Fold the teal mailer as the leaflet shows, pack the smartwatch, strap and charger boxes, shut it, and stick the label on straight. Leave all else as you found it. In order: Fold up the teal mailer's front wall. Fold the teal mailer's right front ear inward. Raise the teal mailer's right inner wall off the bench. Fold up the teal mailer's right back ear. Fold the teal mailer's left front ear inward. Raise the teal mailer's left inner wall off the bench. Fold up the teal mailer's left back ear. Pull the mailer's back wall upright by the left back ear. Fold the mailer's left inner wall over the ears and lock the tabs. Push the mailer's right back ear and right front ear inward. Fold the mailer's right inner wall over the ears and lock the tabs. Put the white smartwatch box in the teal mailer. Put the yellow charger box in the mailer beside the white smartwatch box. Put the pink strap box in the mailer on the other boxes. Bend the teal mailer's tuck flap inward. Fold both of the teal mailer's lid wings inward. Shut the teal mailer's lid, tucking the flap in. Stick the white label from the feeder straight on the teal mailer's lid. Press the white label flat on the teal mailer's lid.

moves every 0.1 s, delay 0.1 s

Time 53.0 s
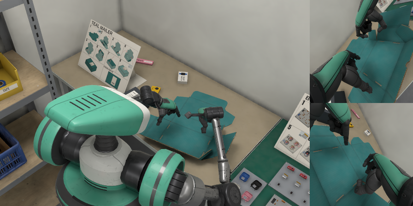C544 R552791507500600501494499600027t516517606i516576608m506543574r490540566l479539560e562774405 L512786516501600501413501450069t515510624i515396624m506457575r490460567l478461559e415774495

L494494498
hold
hold
hold
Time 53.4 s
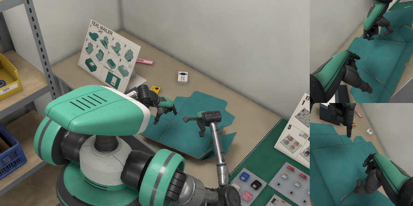C544 R551793507500600500494500600027t516517606i516576608m506543574r490540566l479539560e562775404 L511785516500600500415501447069t515510624i515396624m506457575r490460567l478461559e414774496

L500500500
hold
R499500499
R499499498
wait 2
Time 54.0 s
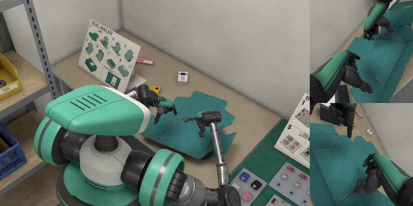C544 R551793506499600500494500600027t516517606i516576608m506543574r490540566l479539560e562775404 L511785516500600500415500447069t515510624i515396624m506457575r490460567l478461559e414774496

hold
R498505501t499496503i499504503 L498501498t500494501i500504501
R495510501t499491511i499510512 L496503496t500488501i500510501
R491519502t500488516i499514517 L492506494500501499500t500487499i500513500
R489524503t500484513i500516512 L489508491501502498500t500490495i500511495
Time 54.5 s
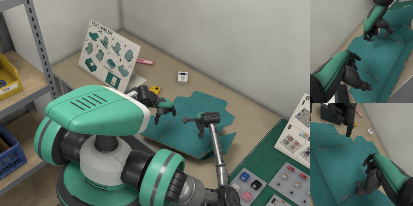C544 R550796507499600500494500600042t515509618i515588621m506543574r490540566l479539560e561776403 L509786514501600501415501448052t515499625i515407626m506457575r490460567l478461559e412775495

R488528503t499484507i501514504 L485511488501503498500t500491489i500511487
R489526503t503486501 L483512486501504498500t500489484i500511483
R492523502t500492499i500506499 L482514485501505498500t500494490i501508488
R496519501 L481514484501505498500t500495493
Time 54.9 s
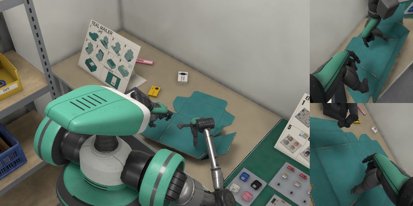C544 R545807508499600500494500600067t517491624i515602625m506543574r490540566l479539560e558780403 L503791509504600502412505452032t516486610i516422609m506457575r490460567l478461559e403778491

R498515500 L481515484501504498500t500497499i500501501m500500499r500500499
R499513500 L481515484501504498500t501490497i501507498m500500497r500500497l501500498
R500510500 L481515484501504498500t500500499i500502499m500500499r500500499l501500500
R500509500 L481513485501504498500t500501498i500499499m500500501r500500501l500500501
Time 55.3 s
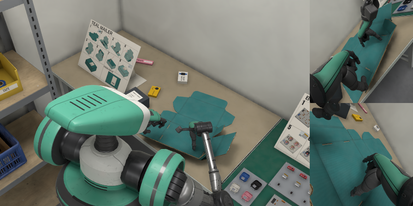C544 R545812508500600500494500600069t515490623i515604624m506543574r490540566l479539560e556781402 L496796503507600504410508457023t516479607i517427607m506457573r490460565l479461558e391780486

R500508500 L484512487500503498500
R500507500 L487510490500503499500t500501500
R500507500 L491507493500502499500
R500507499 L494505495
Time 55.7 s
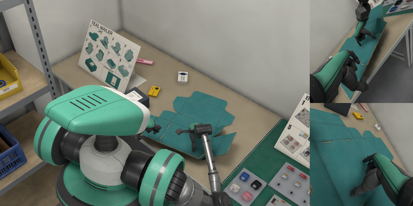C544 R545815508500600500494500600070t515489623i515604624m506543574r490540566l479539560e556782401 L490800499509599504408510461027t516483607i516424607m506457574r490460566l478461560e382779483

R500508499 L497502497
R500510499 L499501499500501500500
R500511499
R501512499t501502501
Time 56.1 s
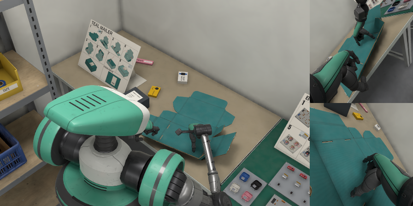C544 R545815508500600501494499600071t514488623i514604624m506543574r490540566l479539560e556782401 L489801497510599504408511462028t516483607i516424607m506457574r490460566l478461560e381779482

Ri501500500
hold
Rt501503501
Ri502500500
Rt502504501
hold
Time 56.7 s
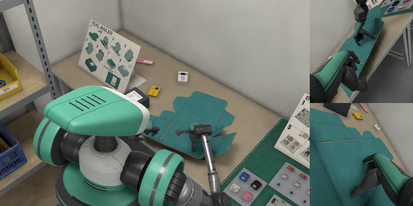C544 R545815508500600501494499600071t515488623i515604624m506543574r490540566l479539560e556782401 L489801497510599504408511462028t516483607i516424607m506457574r490460566l478461560e381779482

hold
Rt501505501i501498500 L502501503
Ri501497501
Ri501495501
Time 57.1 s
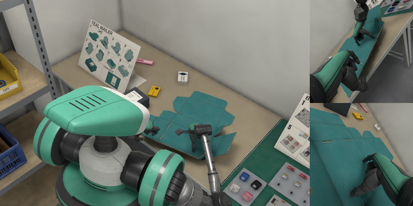C544 R545815508500600501494499600071t515488623i515604623m506543574r490540566l479539560e556782401 L489801498510599504408511462028t516483607i516424607m506457574r490460566l478461560e381779482

Rt501506501i501493502
Rt501507502i501491503
Rt501506501i501489503
Ri501487503
Ri501486503
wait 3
L502505503
L502511506500499501500
L503519510
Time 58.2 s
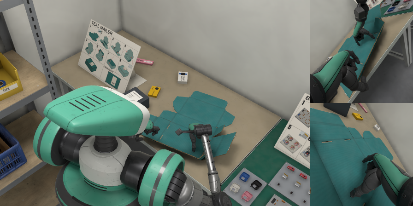C544 R545815508500600501494499600070t515488622i515603624m506543574r490540566l479539560e556782401 L490802498510599504408511462028t516483607i516424607m506457574r490460566l478461560e381779482

L504522515
Rt500506501 L507518521
L510510525
L516501527
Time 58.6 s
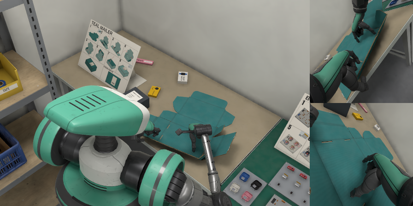C544 R545815508500600501494499600070t515488622i515603624m506543574r490540566l479539560e556782401 L491809505509599504408510461028t516483607i516424607m506457574r490460566l478461560e383780482

L520495527
L526491523
L529491518
L532492509t499499499
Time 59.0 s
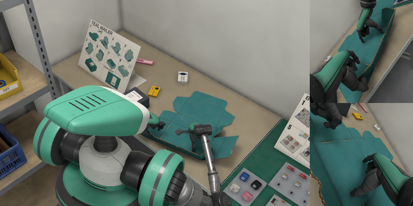C544 R545815509500600501494499600070t515488622i515603624m506543574r490540566l479539560e556782401 L499808514509600504408510461028t516483607i516424607m506457574r490460566l478461560e394780487

Ri501487503 L533493502
L531496495t500499499
L529499490
Rt500507502 L523501487
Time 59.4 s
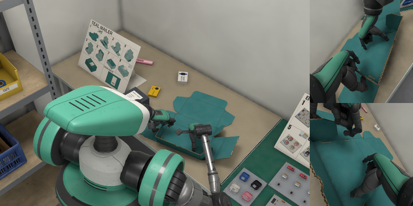C544 R545815509500600502494498600071t515487622i515602624m506543574r490540566l479539560e556782401 L512805514509599504408510461027t515482606i516424607m506456574r490460566l478461560e406781489

L518500486
L510495490
L503488495
L494484503t501501500
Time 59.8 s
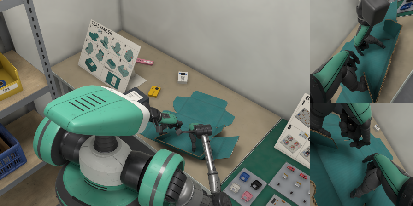C544 R545815509500600502494498600071t515487622i515602625m506543574r490540566l479539560e556782401 L518804509509599504408510461027t516482606i516424607m506456574r490460566l478461560e410781488

L488482509
Rt500507501 L483484517500499500500t501501500
L479486520499498500500
L470493520499495500500
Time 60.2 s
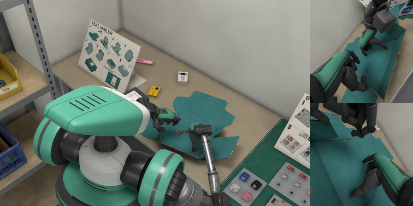C544 R545815509500600502494498600070t515488622i515602625m506543574r490540566l479539560e556782401 L512797513510599505409511461027t517483606i516424607m506456574r490460566l478461560e406779491

L462501515500492500500
L454508511500489500500
L451512509500488500500e453497487
L453518509499489500500e454495485
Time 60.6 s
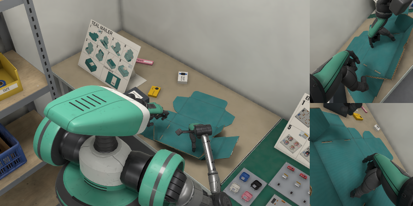C544 R545815509500600502494498600070t515488622i515602625m506543574r490540566l479539560e556782401 L493798519510599506415511448027t517483606i516424607m506457574r490460566l478461560e390779487

L458525509499491501500e458494484
L466534509500494501500
L472538509
L480534508
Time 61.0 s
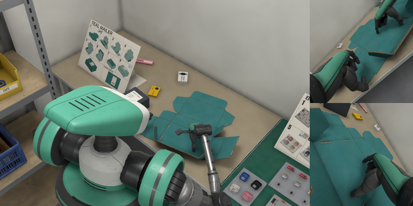C544 R545815509500600502494498600070t515487622i515602625m506543574r490540566l479539560e556782401 L480808521509599507420511441027t517483606i516424607m506457574r490460566l478461560e375777480

L487525506
L494514504
hold
hold
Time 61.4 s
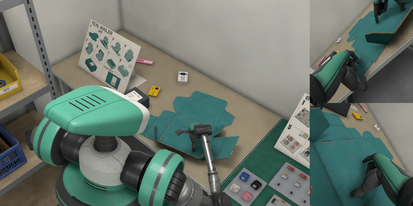C544 R545815509500600502494498600070t515487622i515602625m506543574r490540566l479539560e556782401 L475816523508599507420511441027t517483606i516424607m506457574r490460566l478461560e372776478

hold
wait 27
L501503502
L502505503
L503508504499500500500
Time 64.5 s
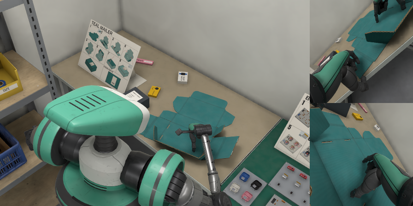C544 R545815509500600502494498600070t515487622i515602625m506543574r490540566l479539560e556782401 L475817524508599507420511441027t517483606i516424607m506457574r490460566l478461560e372776478

L503509505
L503510505
L503509505
L503506505
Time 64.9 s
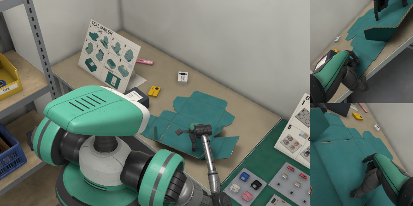C544 R545815508500600502494498600070t515488622i515602625m506543574r490540566l479539560e556782401 L476820525509599506420511441028t517483606i516424607m506457574r490460566l478461560e373777478

L503507506t499500500
L503507507
L503507507501500500500
L503507506503500498500t498499500
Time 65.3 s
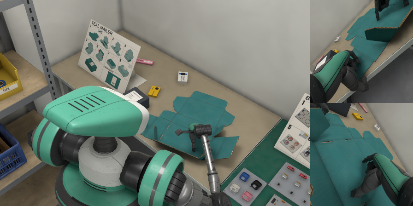C544 R545815508500600501494499600069t514488622i515602625m506543574r490540566l479539560e555782401 L476820526508599506420510441028t517484607i516424607m506457574r490460566l478461560e374777479

L502506505507500496500
L501505503511500494500
L501504503515501492500t497498499
L500503502517501491500
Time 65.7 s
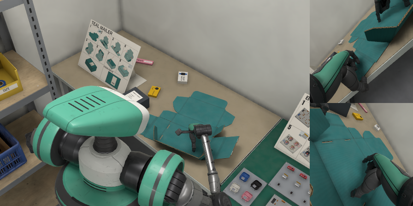C544 R545815508500600501494499600069t514488622i515602625m506543574r490540566l479539560e555782401 L477818526516596522421526444028t517483607i516424607m506457574r490460566l478461560e371778475

L500502502516500491500t497498499
L500500501514500492500
Rt501506501 L501499502513501493500t498499500
L501497502511501494500
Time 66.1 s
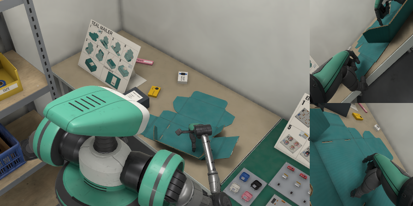C544 R545815508500600501494499600069t515488622i515602625m506543574r490540566l479539560e556782401 L477817527525590537424542449027t516482606i516424607m506457574r490460566l478461560e368781466

L501496502510500495500
L502494503507500496500t499499500
L503490502505500497500
L505484503
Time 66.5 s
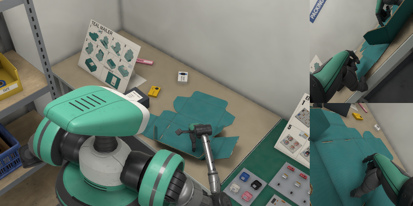C544 R545815508500600501494499600069t515488622i515602625m506543574r490540566l479539560e556782401 L477814527530584546427551454027t515482607i516424607m506457574r490460566l478461560e368783460

L508479502
Ri502488503 L511475501
L511475499t501500500
Ri502488503 L509479499t501501500
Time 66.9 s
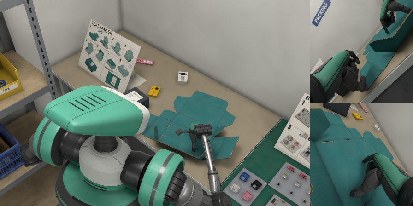C544 R545815509500600502494498600069t516488622i515602625m506543574r490540566l479539560e556782401 L480805527530583546427551454026t515482606i516424607m506457574r490460566l478461560e369783463

L507485499
Rt499506501
hold
L501501501
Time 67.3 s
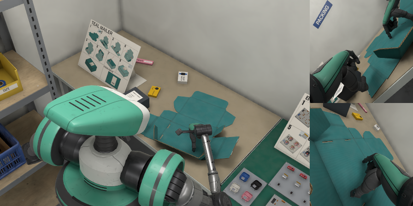C544 R545815509500600502494498600069t515488622i515601625m506543574r490540566l479539560e556782401 L482801526530583546427551455027t516482606i516424607m506457574r490460566l478461560e371783465

hold
hold
hold
hold
Rt499506501
hold
hold
Rt498506501
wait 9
Rt498506501
hold
hold
Ri503488502
hold
hold
Ri502488503
Rt497506501
hold
hold
hold
hold
hold
L499504501497500502500
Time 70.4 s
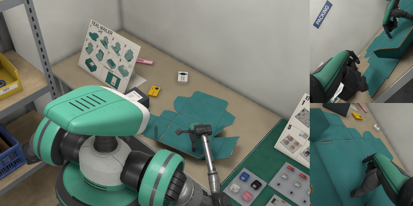C544 R545815509500600502495498600069t515488622i515601625m506543574r490540566l479539560e556782401 L482801526530583546427551455027t516482606i516424607m506457574r490460566l478461560e371783465

L497508501493500504500
L495514502489500506500
L493519502485501508500e497486521
L492522502483501509500e498486522
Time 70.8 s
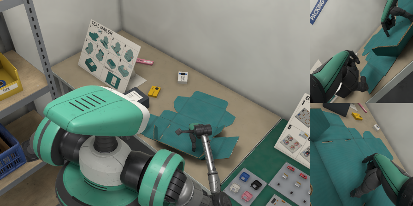C544 R545815509500600502495498600069t515488622i515601625m506543574r490540566l479539560e555782401 L480805526525589537425542450027t516482606i516424607m506457574r490460566l478461560e370780470

L492522502483501510500
L495523503484500509500
L498521504485500508500
L501517504488500506500
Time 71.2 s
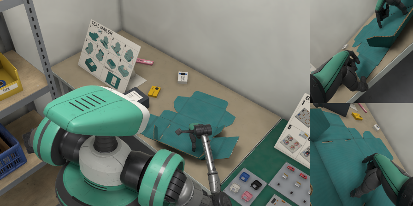C544 R545815509500600502495498600069t515488622i515601625m506543574r490540566l479539560e556782401 L477815525514598516420520443027t516482606i516424607m506457574r490460566l478461560e372777477

L502512503492500504500
L501507502496500502500
hold
hold
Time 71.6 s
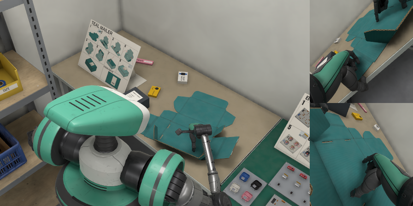C544 R545815509500600502495498600069t515488622i515601625m506543574r490540566l479539560e556782401 L477819525509599506419510442027t516482606i516424607m506457574r490460566l478461560e374777479

L501500501
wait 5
Rt497506501 L502502502
L502503502
L503505503
